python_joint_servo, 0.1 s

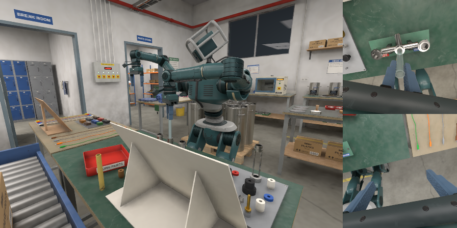R joints 24 130 -11 111 130 -92 9, 285 -437 363, 0 0 -100, 0 -100 0, 110. L joints 103 16 -95 102 -78 86 -119, 391 0 204, 0 0 -100, -41 -91 0, 17. Torso joints 372. Base. Camera 984 591 395, -70 -68 -20, -70 72 -2
right.servo_j([0.420, 2.277, -0.200, 1.937, 2.275, -1.603, 0.153])
right.gripper.move(0.110)
left.servo_j([1.800, 0.287, -1.654, 1.789, -1.364, 1.503, -2.075])
left.gripper.move(0.017)
torso.move(0.372)
base.move(0.000, 0.000, 0.000)

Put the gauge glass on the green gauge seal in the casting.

left.servo_j([1.787, 0.287, -1.664, 1.793, -1.379, 1.492, -2.070])
left.gripper.move(0.010)
